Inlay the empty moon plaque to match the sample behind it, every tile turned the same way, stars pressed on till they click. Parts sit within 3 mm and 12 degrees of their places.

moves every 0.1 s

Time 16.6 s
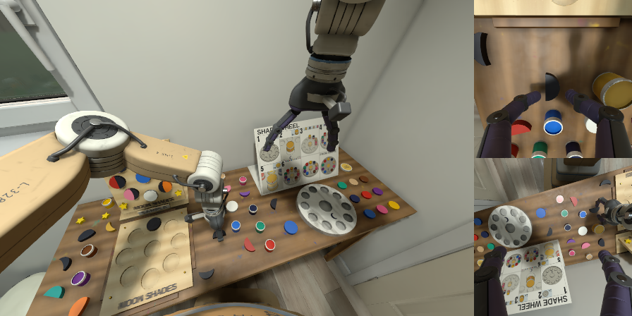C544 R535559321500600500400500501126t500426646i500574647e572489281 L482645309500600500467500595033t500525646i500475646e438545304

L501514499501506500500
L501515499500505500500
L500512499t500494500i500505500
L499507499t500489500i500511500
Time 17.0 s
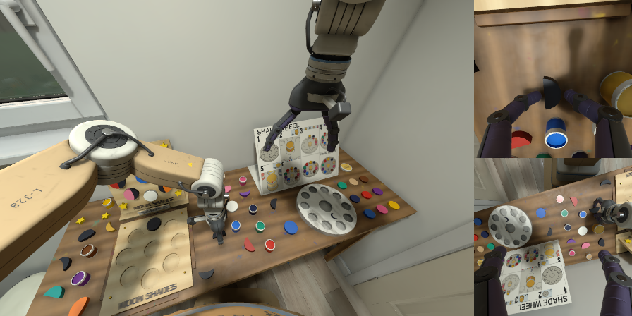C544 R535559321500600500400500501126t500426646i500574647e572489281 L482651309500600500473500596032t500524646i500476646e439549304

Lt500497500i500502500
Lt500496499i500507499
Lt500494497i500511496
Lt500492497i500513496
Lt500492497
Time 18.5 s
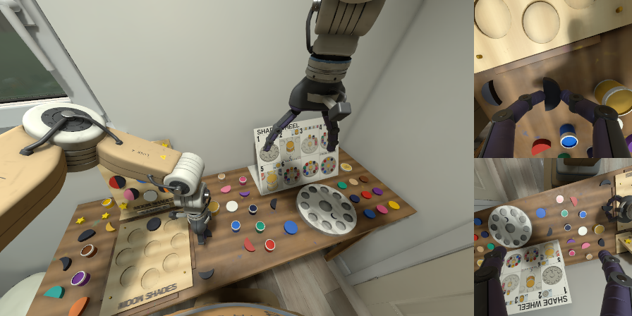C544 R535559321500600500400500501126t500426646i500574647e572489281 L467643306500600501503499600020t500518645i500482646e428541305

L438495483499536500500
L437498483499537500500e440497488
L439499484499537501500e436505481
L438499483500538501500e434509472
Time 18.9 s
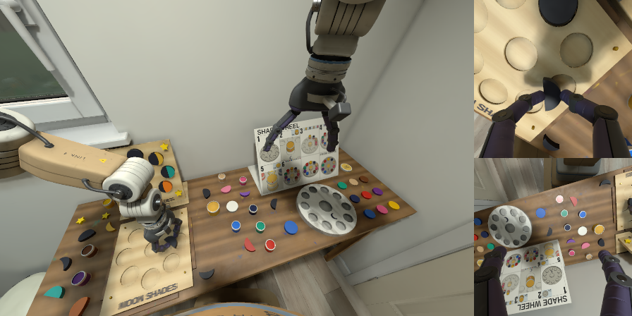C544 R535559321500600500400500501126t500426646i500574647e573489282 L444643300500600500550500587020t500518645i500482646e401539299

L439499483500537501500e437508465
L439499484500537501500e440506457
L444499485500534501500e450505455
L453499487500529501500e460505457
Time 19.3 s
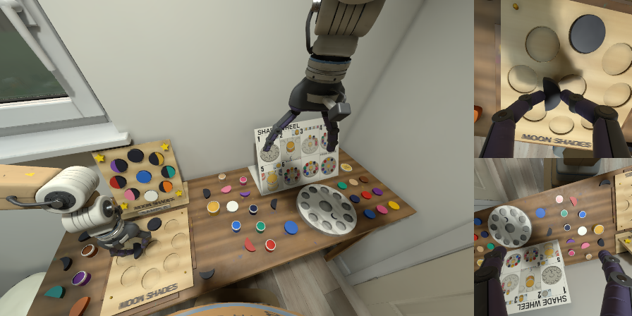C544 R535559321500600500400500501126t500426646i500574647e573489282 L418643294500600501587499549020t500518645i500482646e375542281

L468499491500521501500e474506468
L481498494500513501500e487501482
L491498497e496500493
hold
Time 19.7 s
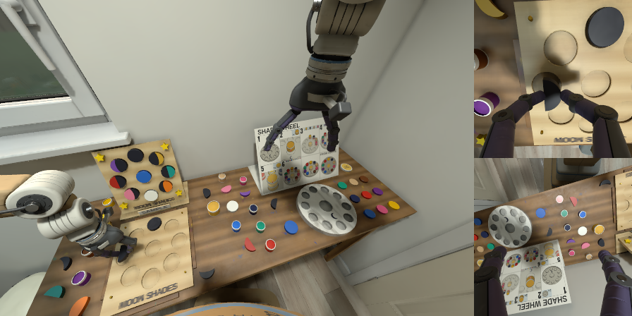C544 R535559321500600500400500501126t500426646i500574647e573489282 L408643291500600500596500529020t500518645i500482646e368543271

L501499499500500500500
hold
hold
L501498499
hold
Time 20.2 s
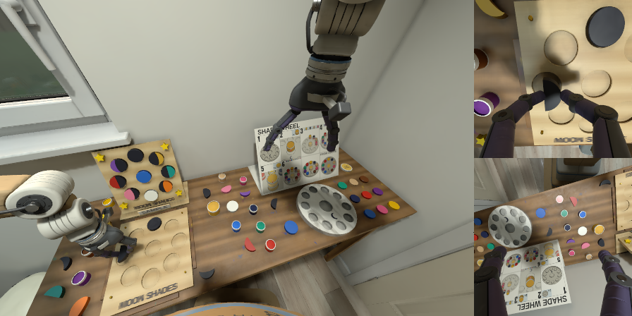C544 R535559321500600500400500501126t500426646i500574647e573489282 L407643291500600500596500529020t500518645i500482646e367543271

L502498500
L502498500
L502498499
hold
L501498499
hold
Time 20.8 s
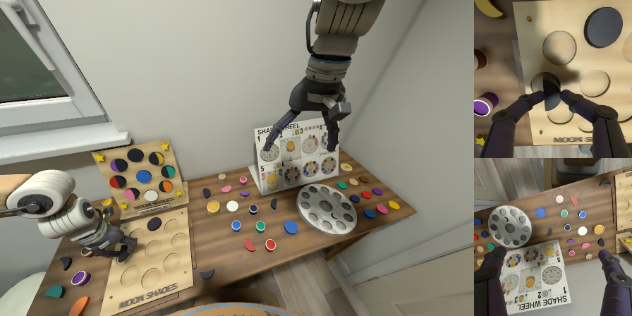C544 R535559321500600500400500501126t500426646i500574647e573489282 L408643291500600500596500529020t500518645i500482646e368543271

L501501499
L500507499
L500511499500501500500
L501510499
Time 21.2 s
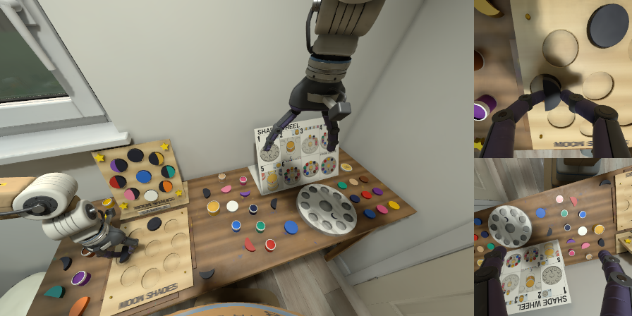C544 R535559321500600500400500501126t500426646i500574647e573489282 L408646291500600500596500529020t500518645i500482646e368545272

L501506499
L502504499
L502502499t500496499i500506498
Lt500499500i500501500
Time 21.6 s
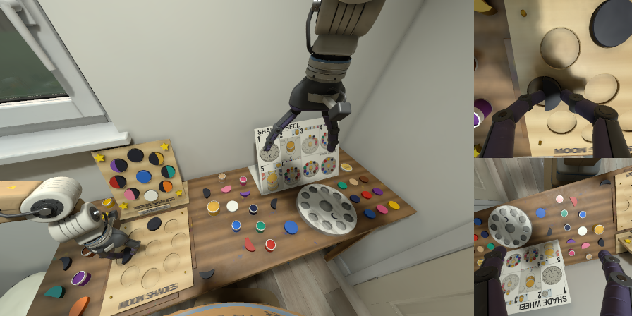C544 R535559321500600500400500501126t500426646i500574647e573489282 L408648291500600500596500528020t500518645i500482646e369546273

Lt500502500i500498500
Lt500504500i500496500
hold
hold
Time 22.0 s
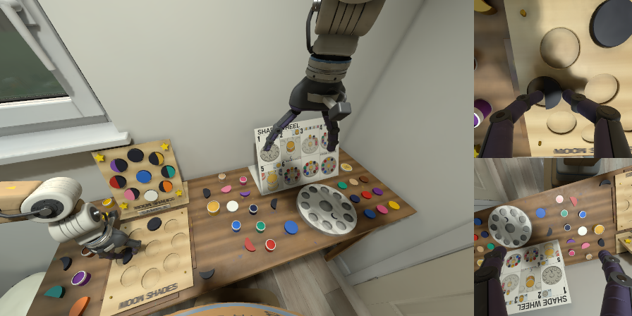C544 R535559321500600500400500501126t500426646i500574647e573489282 L408649291500600500596500528027t500522646i500478646e369546273

Lt500501500
Lt500501500i500499500
Lt500501500
Lt500501500
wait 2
L501494499
L499489500500499500500i500501500
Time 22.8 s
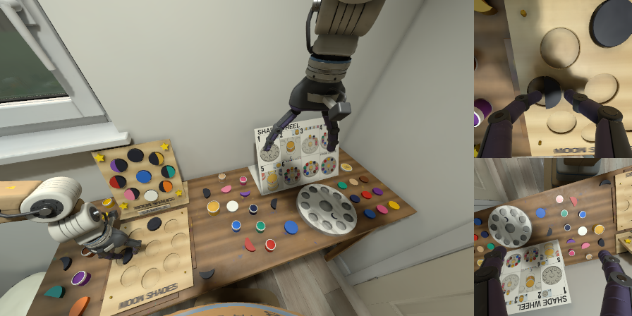C544 R535559321500600500400500501126t500426646i500574647e573489282 L408648291500600500596500528031t500524646i500477646e369546272

L489484504501495501500t500496499i500506499
L477482510502491501500t500500501i500501500
L463486517503486502500t500497499i500505499
L453492521504482502500t500501500i500498500
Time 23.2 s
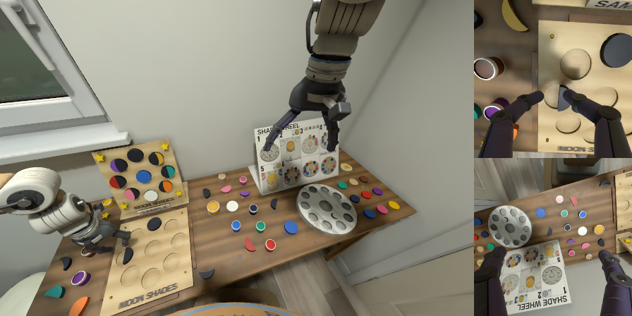C544 R535559321500600500400500501126t500426646i500574647e573489282 L398642296499600503591500541026t500522646i500480646e364543265

L449495523504480503500
L448497524504480503500
L450498524504480504500e499498498
L449499524504480504500e502498505
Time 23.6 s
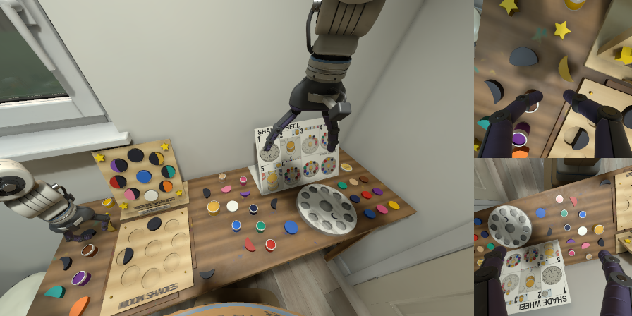C544 R535559321500600500400500501126t500426646i500574647e573489282 L378641306495600507577500563028t500523646i500478646e362542260

L450499525504480505500e505500511
L451500524504480505500e508501516
L456502521503482505500e510505521
L464504518503486504500
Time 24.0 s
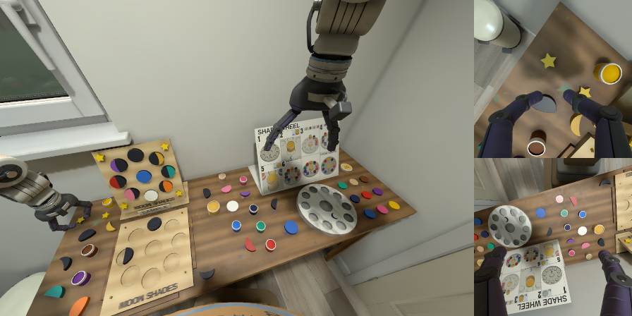C544 R535558321500600500400500501126t500426646i500574647e573489282 L353642318486599508552500585028t500523646i500478646e365543266

L476506512502491503500
L488505507501495503500
L497502502501498502500
hold
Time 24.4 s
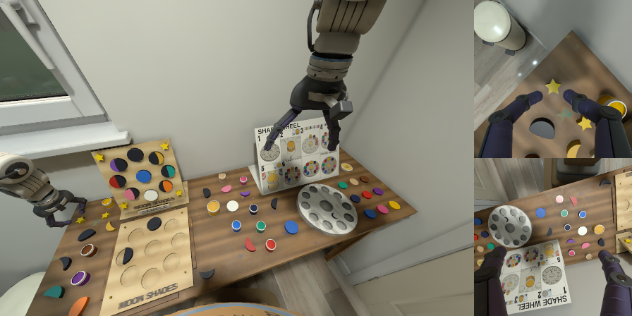C544 R535558321500600500400500501126t500426646i500574647e573489281 L346644321482598508544500590028t500523646i500478646e367545270

L502499499
hold
L501500499
L501507499
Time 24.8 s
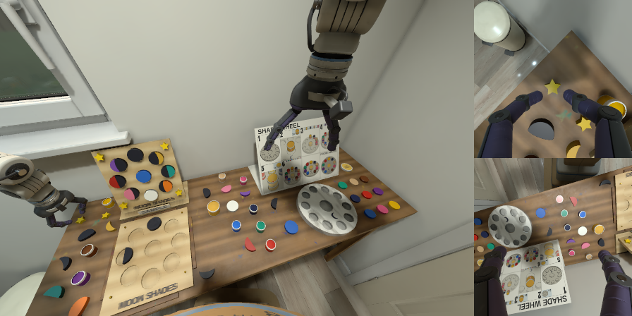C544 R535558321500600500400500501126t500426646i500574647e573489281 L346644322482598509544500590028t500523646i500478646e367545270

L501514499
L501515499
L501512498t500495500i500505500
L501506498t500489500i500511500
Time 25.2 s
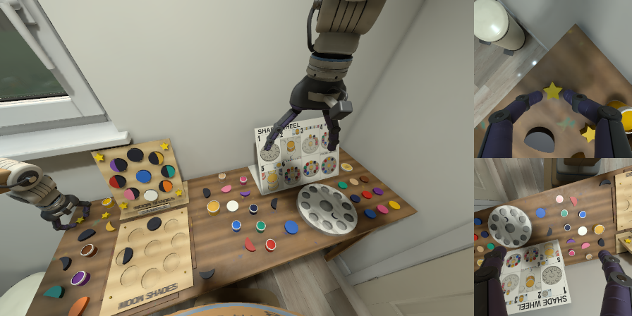C544 R535558321500600500400500501126t500426646i500574647e573489281 L346651321482598509544500590027t500522646i500479646e369549272

L501500499t500494500i500505500
Lt500497499i500506498
Lt500493497i500511496
Lt500492497i500513495
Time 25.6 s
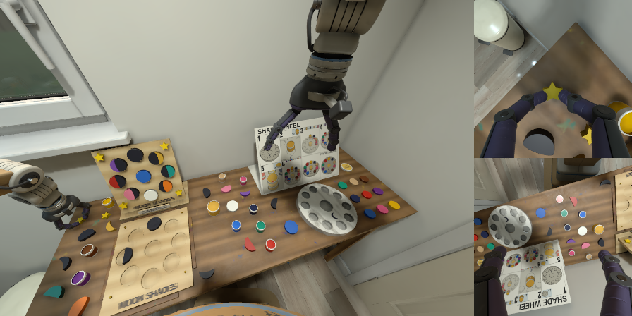C544 R535558321500600500400500501126t500426646i500574647e573489281 L346652322482598509544500590013t500515645i500486645e369549272

Lt500495499i500506499
Lt500497499i500504499
hold
hold
Lt500496499i500506498
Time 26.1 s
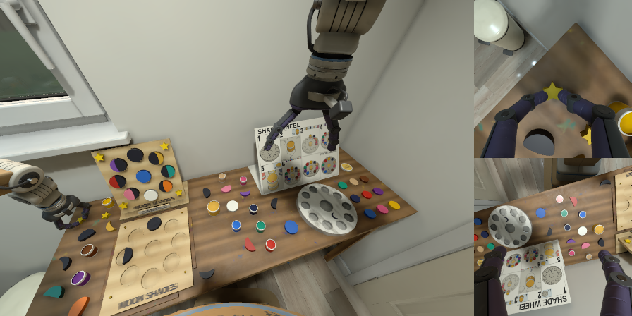C544 R535558321500600500400500501126t500426646i500574647e573489281 L346652322482598509544500590013t500515645i500486646e369549272

L501493499
L503487497500502500500
L513481488500507500500
L525477478500513500500
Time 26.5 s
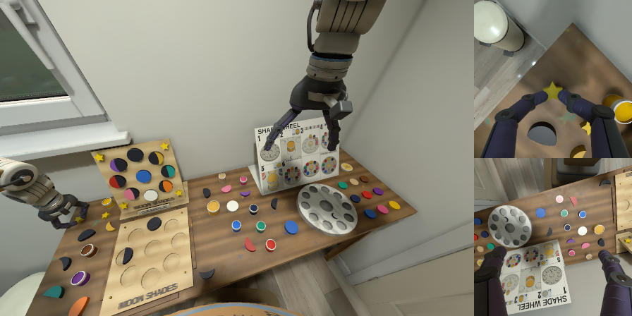C544 R535558321500600500400500501126t500426646i500574647e573489281 L347649321482598509546500589013t500515646i500486646e366546268

L541481472500521500500
L555489470499528500500t500494498i500508497
L563495479499531500500i500510497
L567498490499532499500t500493497i500511496e503498508
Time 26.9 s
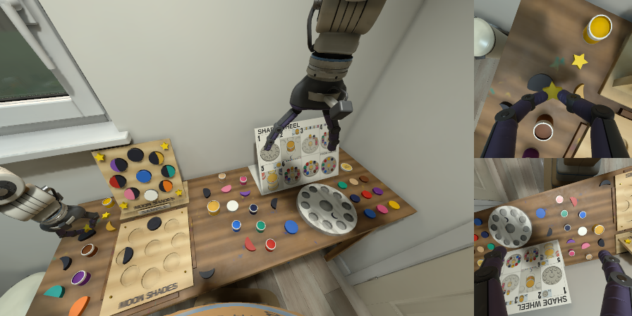C544 R535558321500600500400500501126t500426646i500574647e573489282 L366642310486598515574501567012t500514645i500486646e361543257

L561499501499528499500t500492497i500513495e508497522
L553499508499524499500t500490496i500514494e512498528
L536499509500516499500t500491496e511500522
L523499506500509499500t500492497i500512496
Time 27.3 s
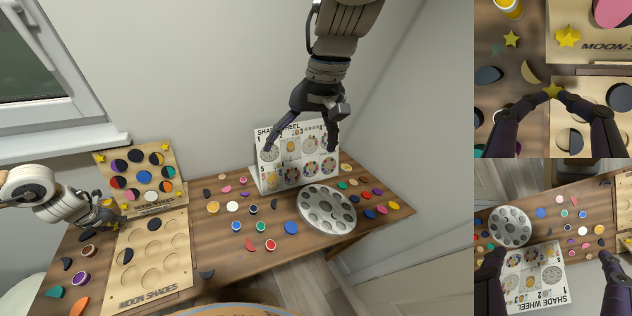C544 R535559321500600500400500501126t500426646i500574647e573490282 L390643311492598519594501534011t500514645i500486646e365543267

L511498502500504499500t500495499i500507498
L504498500t500496499i500506498
hold
hold
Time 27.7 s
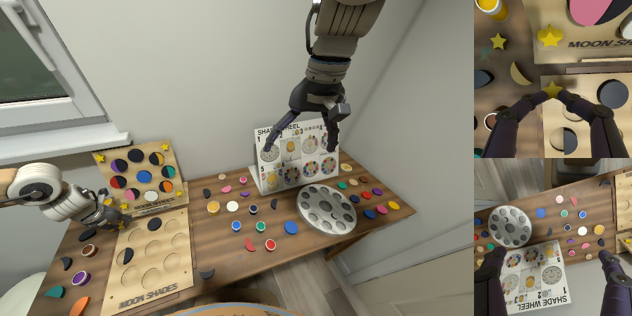C544 R535559321500600500400500501126t500426646i500574647e573490282 L394643313494598519596500529012t500514646i500486646e366543268

L501505499500501500500
L501510499500502500500
L500509499
L500504499
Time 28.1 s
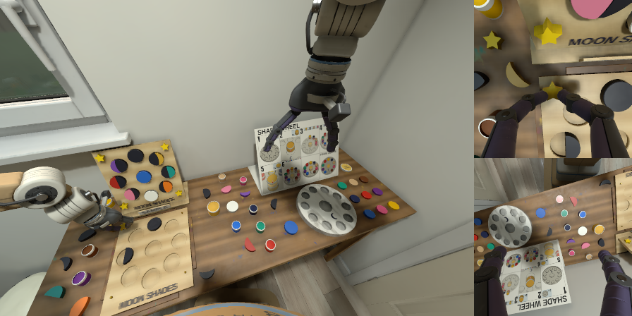C544 R535559321500600500400500501126t500426646i500574647e573490282 L394647313495598519596500527012t500514646i500486646e366545269

L501502498
L501501499
L501500499
L501499499
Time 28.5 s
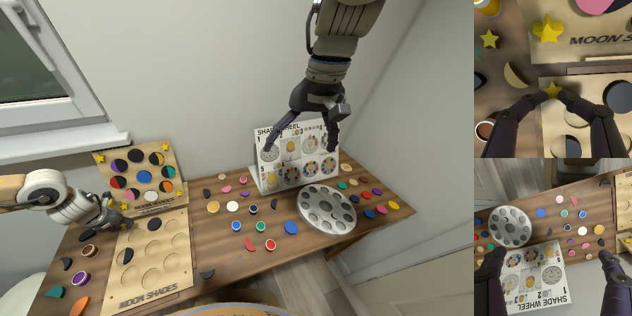C544 R535559321500600500400500501126t500426646i500574647e573490282 L394648313495598519596500527012t500514646i500486646e367545269

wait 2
Lt500498499i500503499
Lt500501500i500501500
Lt500502500i500498500
Lt500504500i500496500
Lt500506500i500494500
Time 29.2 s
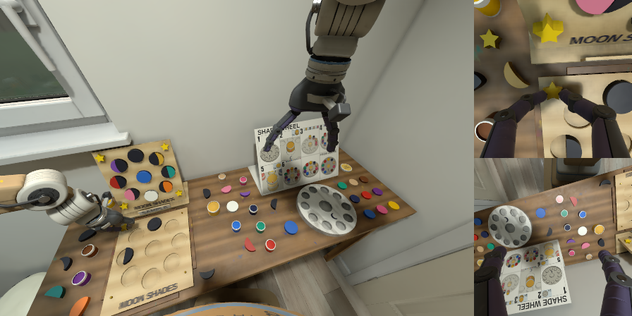C544 R535559321500600500400500501126t500426646i500574647e573490282 L394648313495598519596500527018t500518646i500483646e367545269

hold
hold
hold
L501495499
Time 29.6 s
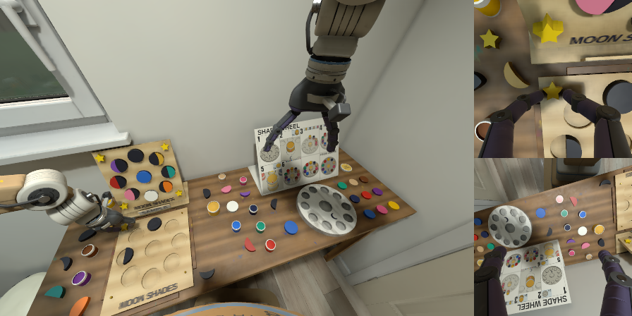C544 R535559321500600500400500501126t500426646i500574647e573490282 L394648312495598519596500527026t500522646i500479647e367545269

L501489499
L506488502
L515492507
L516497508
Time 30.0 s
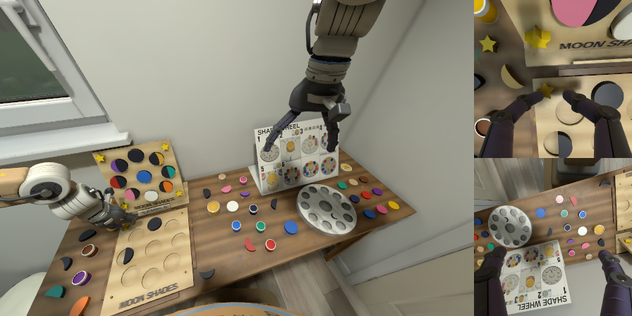C544 R535559321500600500400500501126t500426646i500574647e573490282 L398645315495598519596500527026t500522646i500479647e368544271

L509501504
L503503500
L500505498
L500506498
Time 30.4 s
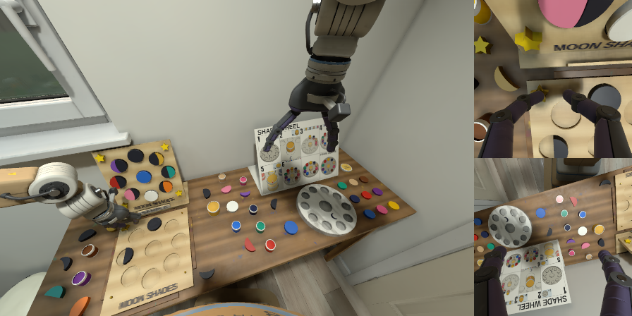C544 R535559321500600500400500501126t500426646i500574647e573490282 L399646316494598519596500527025t500522646i500480645e369545274

L501508498
L502508499500500500500i500498502
hold
Li500497504
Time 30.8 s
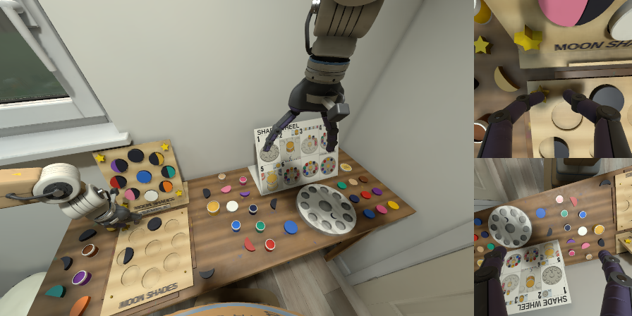C544 R535559322500600500400500501126t500426646i500574647e573490283 L398647316493598519596501527025t500522646i500480644e369546275

hold
Li500497505
L502501498i500496505
L502493498i500496506
L496487494499494498500t500501500i500495504
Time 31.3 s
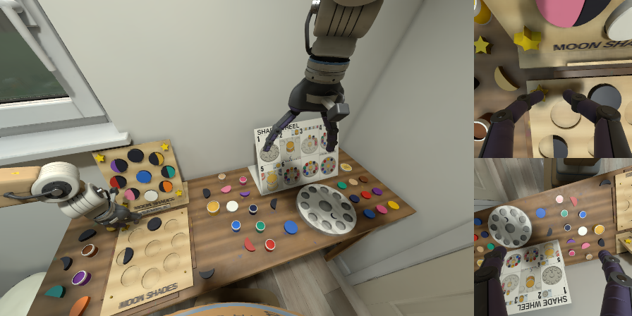C544 R535559322500600500400500501126t500426646i500574647e573490282 L399646316494598519596501527027t500522646i500478648e369545274

L486483485498482498500i500497501
L478482478496471498500i500501498
L473486476495463497500i500502497
L472491480495459496500i500502498e491495485
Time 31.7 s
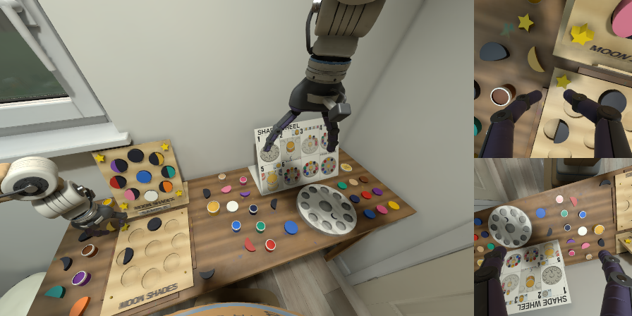C544 R535559321500600500400500501126t500426646i500574647e573490282 L390640308492599511578500562029t500523646i500477648e365542266

L472494485495458495500e493496487
L474495491496458494500
L477496496497459494500
L479498501498458494500
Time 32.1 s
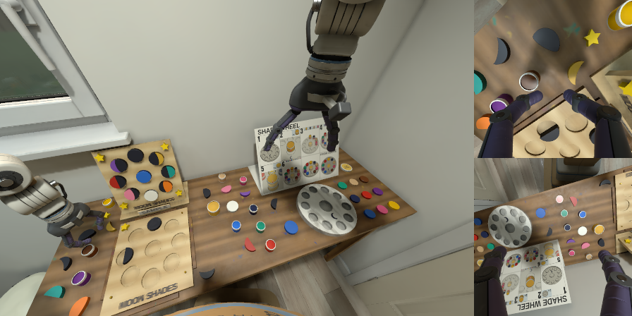C544 R535559321500600500400500501126t500426646i500574647e573489282 L378638303497600501525500597028t500523646i500478647e362541260

L481499506499458493500
L483499512501459494500
L486500518502459494500
L489502524503459494500
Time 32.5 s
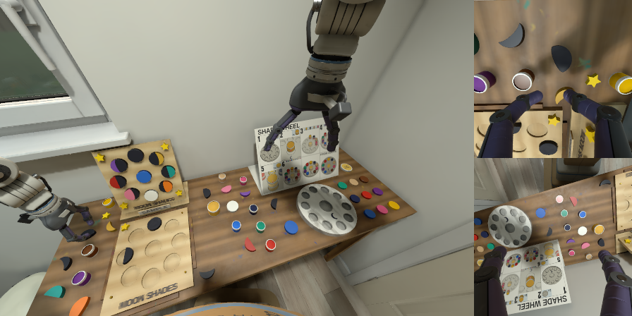C544 R535559321500600500400500501126t500426646i500574647e573489282 L371638309507600503462500593028t500523646i500478647e362543259

L491504529504458495500
L493506531505461496500
L496507532505465497500e509506517
L498508527505473498500
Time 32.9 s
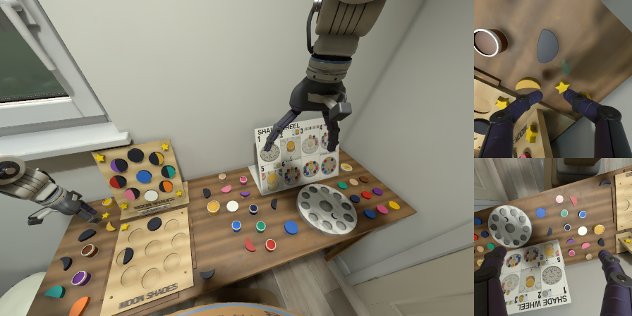C544 R535559321500600500400500501126t500426646i500574647e574489282 L367642323510599513417501556028t500523646i500478647e364546265

L500508517504483499500
L501505507502492500500
L502501502
hold
